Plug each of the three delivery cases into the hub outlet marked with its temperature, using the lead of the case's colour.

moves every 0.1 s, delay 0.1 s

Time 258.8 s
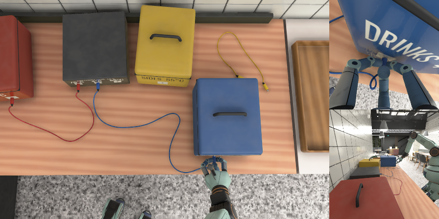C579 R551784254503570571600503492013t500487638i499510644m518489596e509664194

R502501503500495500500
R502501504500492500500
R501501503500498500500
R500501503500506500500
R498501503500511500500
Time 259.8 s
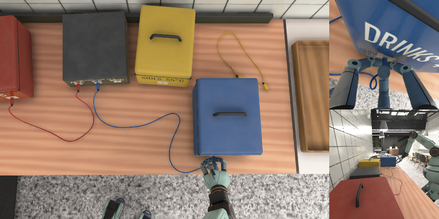C579 R551784254504570571600503491013t500487638i499510644m518489596e509664195

R501501503500498500500
R500501503500506500500
R498501503500510500500
R498501503500510500500
R500501504500502500500
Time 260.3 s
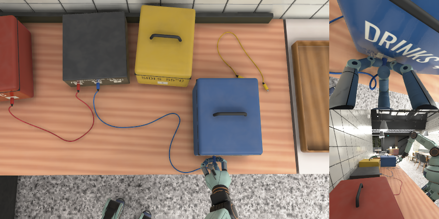C579 R551784254505570571599504490013t500487638i499510644m518489596e509664195

R502501504500493500500
R503501503500490500500
R503501503500491500500
R501501503500498500500
R500502503500506500500
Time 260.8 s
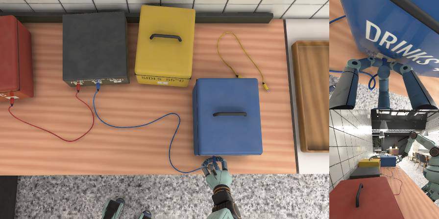C579 R551784255499570571600504498013t500487638i498510643m518489596e510665194

R499502503500510500500
R498501503500510500500
R500501504500502500500
R502501504500494500500
R503501503500490500500
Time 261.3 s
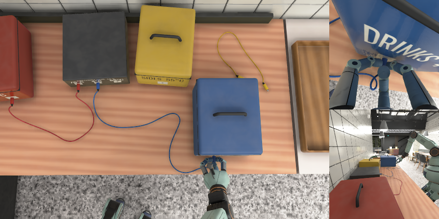C579 R551784255506570571599504488013t500487638i499510643m518489596e508663195

R503502503500490500500
R501502503500498500500
R500501503500507500500
R499501503500511500500
R498502503500509500500
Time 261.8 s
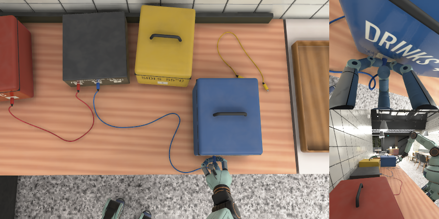C579 R551784255502570571600504494013t500487638i498510643m518489596e509665194

R500502504500502500500
R502501504500495500500
R502501503500494500500
hold
hold
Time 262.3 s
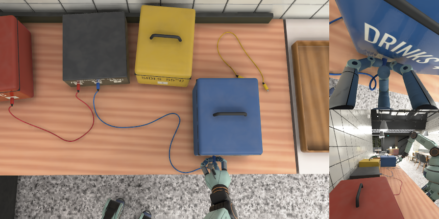C579 R551784255503570571600504492013t500487638i498510643m518489596e509664195

R501501504500497500500
R502501504500496500500
R501502504501502500500
R499502504501508500500
R500501503500502500500
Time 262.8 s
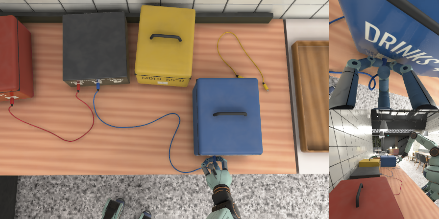C579 R551784255502570572600504494013t500487638i498510643m518489596e510665195

R501501503499494500500
R501502502500499500500
R499502502500506500500
R498501502500504500500
R500501501500498500500
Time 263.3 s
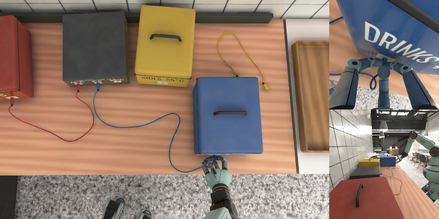C579 R551784256504570572599504490013t500487638i499510644m518489596e509664195

R501501500500497500500
hold
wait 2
R499501499
hold
hold
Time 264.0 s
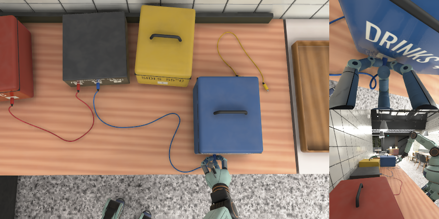C579 R551784256503570572600504492013t500488638i500510644m518489596e509665195

Rt500492500i506504502
R500501499t500493500i509499502
R500501499t500493500i510496502
Rt500493500i511496502
Rt500493501i510496502
Rt500495501i508496501
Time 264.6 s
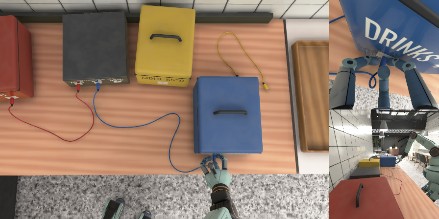C579 R552784255503570572600504492021t500478638i509509646m518489596e509665195

Ri506496502
Ri503497501
Ri500498501
Ri497500501
Ri494502500
Ri493504499
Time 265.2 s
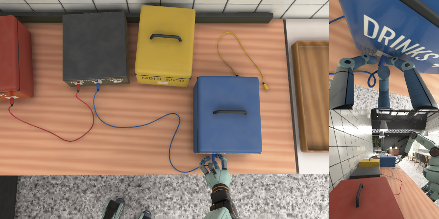C579 R551784256503570572600504492022t500475639i509507647m518489596e509665195

R499499497i494504498
R498491485499501501500t500501500i501500499
R497483471499502503500i505497500
R495480463500500506500i506496501
R493482463500498509500
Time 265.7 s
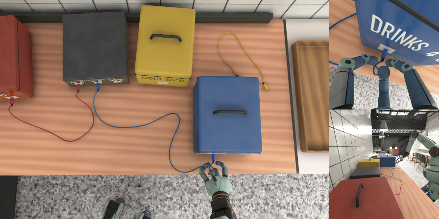C579 R550779247502570571599507491021t500475639i507508646m518489596e508660191

R495490477499498506500
R498497492499499503500i501499500
hold
hold
hold
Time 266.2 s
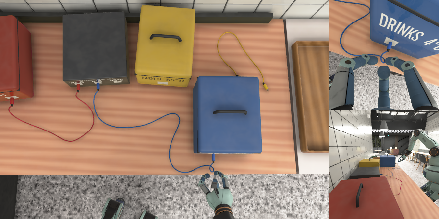C579 R549776239496571571599514492021t500475639i510506646m518489596e507657185

B502497500
B506493500
B510487500
B513482500
B517478500
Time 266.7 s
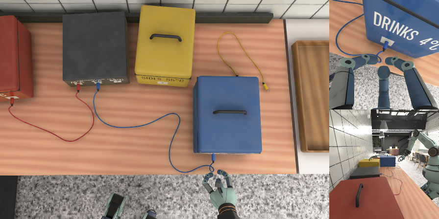C579 R553775240496571571599514493021t500475639i510506646m518489596e511657186

B520474500
B523470500
B525467500
B526465500
B527464500
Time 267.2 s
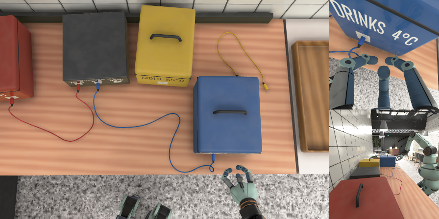C579 R573776244495571571599514493021t500475639i510506646m518489596e529657190

B528464500
B527465500
B526465500
B525467500
B524469500
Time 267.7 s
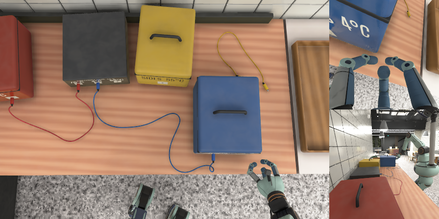C579 R597776250495571571599514493021t500476639i510506646m518489596e553657195

B522472500
B518476500
B515480500
B511485500
B507490500
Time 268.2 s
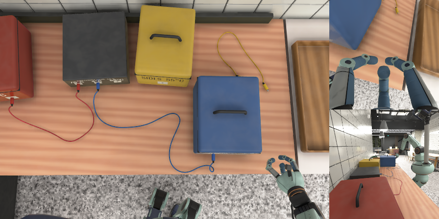C579 R614776254495571571599514493021t500476639i510506646m518489596e571657199

B503495500
hold
hold
hold
hold
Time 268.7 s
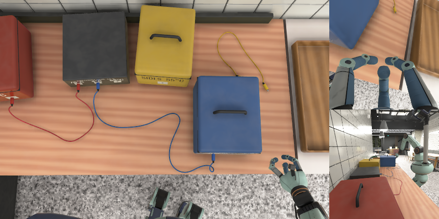C579 R615776254495571571599514493021t500476639i510506646m518489596e574657200

R503500523499494501500
R505500547499488501500
R506502561499487500500
R506504564500489498500
R505505567502491496500
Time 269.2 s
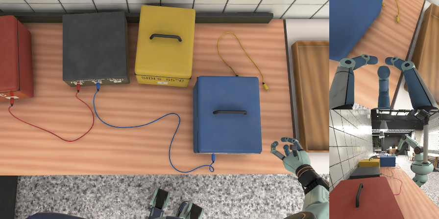C579 R617776274484572568599514508021t500476639i510506646m518489596e576662208

R504506566503493495500
R503506566504494494500
R503507566504494494500
R503509566505494494500
R502511562506495494500
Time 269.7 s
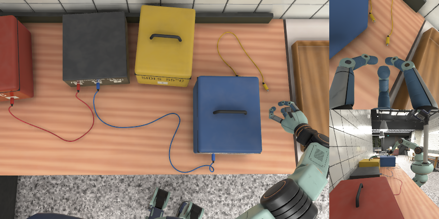C579 R618780311481570569597505523021t500476639i510506646m518489596e576679225

R501514550505497495500
R500515535504498496500
R500510519
R501503505502500499500
hold
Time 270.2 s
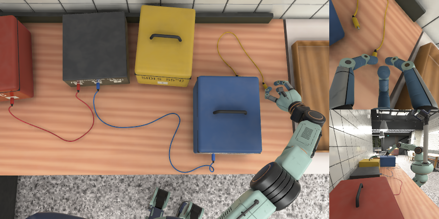C579 R618786331481567572596497528021t500476639i510506646m518489596e576698235

hold
Rt500491500i493496496
hold
hold
Rt500497500i497498499
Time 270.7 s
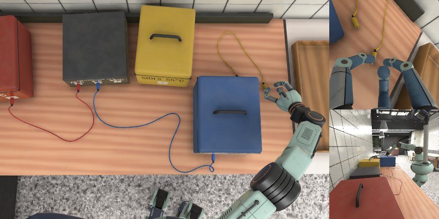C579 R618786331481566572596496528022t500468639i504503643m518489596e576698234

hold
hold
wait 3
R495509508500498500500
R490518514500497500500
R492519511
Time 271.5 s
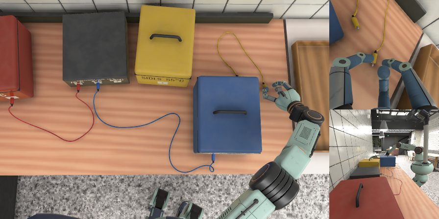C579 R616788333480566572595497530022t500466639i502501643m518489596e576699235

R498512503
R500507500
R499505500
hold
hold
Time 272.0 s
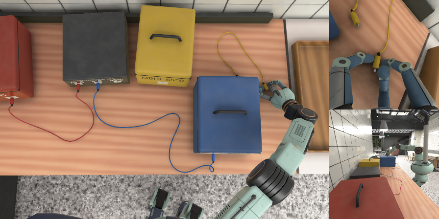C579 R615794334479566572595496531022t500467639i502501643m518489596e576706237

Rt500501499
hold
Rt500499499
R500501500t500500499
R499502500t500499501
Ri499500499
hold
Rt500501500i498500498
Rt500501499i497499498
Rt500511498
Rt500510500i497499499
Ri497499500
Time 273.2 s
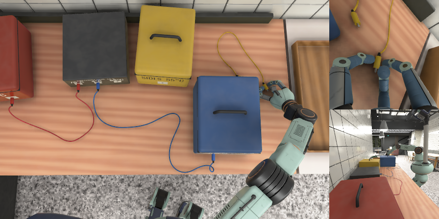C579 R614794334479566572595496531020t500470637i503501642m518489596e576706237

Rt500503501i496499500
Rt500504500i496498500
R500502500t500505500
hold
Rt500504499i498498498
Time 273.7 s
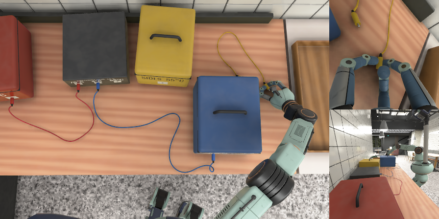C579 R614793334479566572595496531014t500477639i502502644m518489596e576705237

Ri500498498
Ri502498499
Ri503498499
Ri502497499
Ri501495498
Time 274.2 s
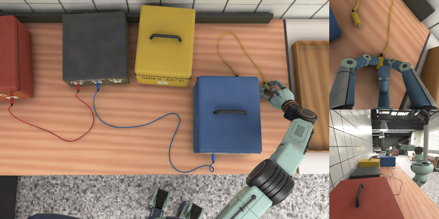C579 R614794334479566572595496531015t500478639i503503644m518489596e576705237

Ri499494497
Ri496493496
Ri495492496
R500500501i496493498
R500499501
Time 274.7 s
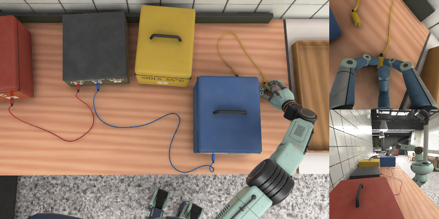C579 R614794334479566572595497531015t500478639i504502643m518489596e576705237

R500498501i496493498
R500497500i495493497
R500495500i495493496
R500494500i496494495
R500494500i499495497
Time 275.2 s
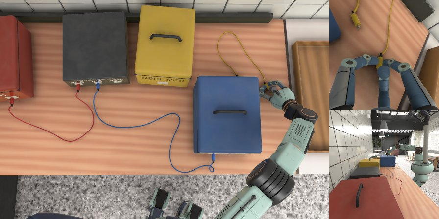C579 R614792334479566572595496531014t500478639i502501644m518489596e575704237

R500495500
R500496500
hold
R500500500
hold
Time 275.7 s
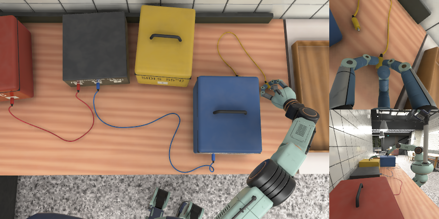C579 R614790334479566572595496531014t500478639i501502643m518489596e575702237

R500502500
R500506500
R500508500
R500508500
R500506500
R500504500
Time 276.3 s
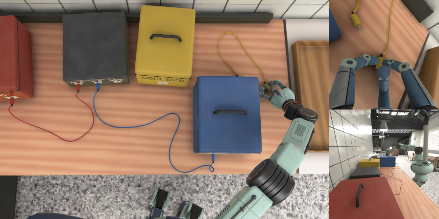C579 R614793334479566572595496531014t500478639i501502643m518489596e575705237

R500504500
hold
hold
Rt500511498i500499500
Rt500512496i500499499
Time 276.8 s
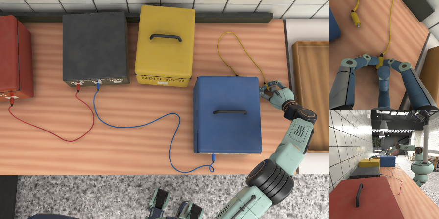C579 R614794334479566572595496531014t500478639i502502643m518489596e576705237

Rt500514495
Rt500514494i499494497
Rt500514494i498489496
Rt500514494i495487494
hold
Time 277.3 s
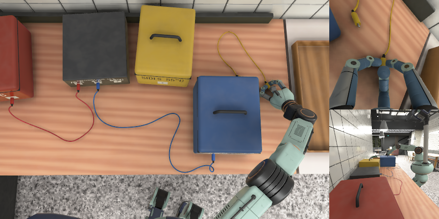C579 R614794334479566572595496531013t500485638i504508644m518489596e576705237

hold
hold
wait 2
R501502500
R501500500
R501497500
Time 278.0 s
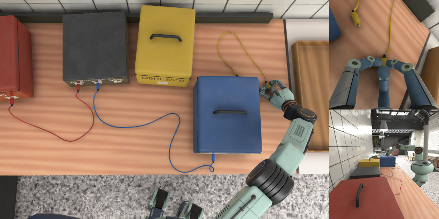C579 R614794334479566572595496531013t500486639i504509644m518489596e576705237

R500495500
R500491500
R500488500
R500492500
hold
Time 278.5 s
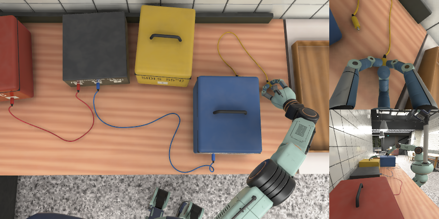C579 R614790334479566572595496531013t500487639i503510644m518489596e575702237

hold
R499488501
R498476503499501501500
R496465505498502501500
R494461506498502501500
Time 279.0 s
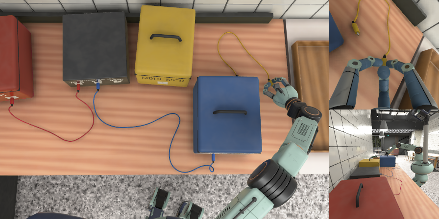C579 R614784335480567572595497530013t500487639i503510644m518489596e574698236

R493456507499501501500
R491454508499500501500
R489454510
R486455511
R481457512500499500500
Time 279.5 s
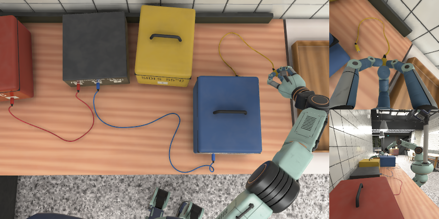C579 R610760339480568571596499528013t500487639i503510644m518489596e568683235

R477462513500498500500
R467473513500497500500
R458484512500496500500
R454492509500495500500
R452496507500494501500
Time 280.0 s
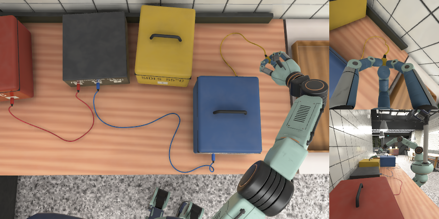C579 R594743346477568570595499532013t500487639i503510644m518489596e559672236

R452498505500493501500
R452499503500493500500
R452500501500493500500
R451502499500493500500
R452503496500492500500
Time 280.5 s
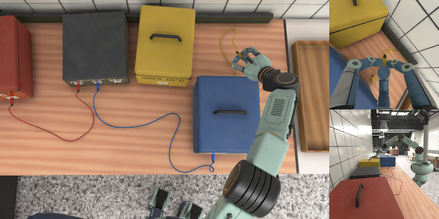C579 R567742348469568567590499543013t500487639i503510644m518489596e548664236

R452503494500491501500
R453504491500490501500
R456504487500490500500
R461504478500489500500
R466502468500489500500
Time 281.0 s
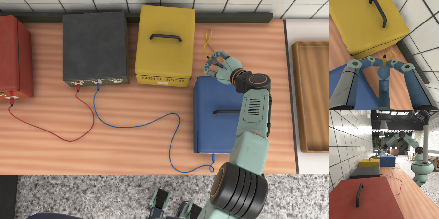C579 R541744343458568561582499557013t500487639i503510644m518489596e539657235

R469502464499489501500
R469503462499489501500
R471504463500490500500
R472504463500490500500
R475503465499491500500
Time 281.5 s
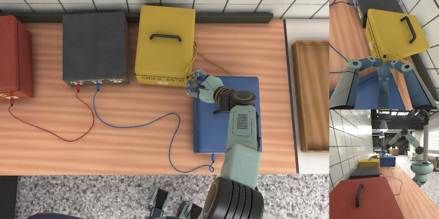C579 R523745324448567552569498572013t500488639i503510644m518489596e533648227

R481503470499492500500
R489502483
R497501495
R500500500
hold
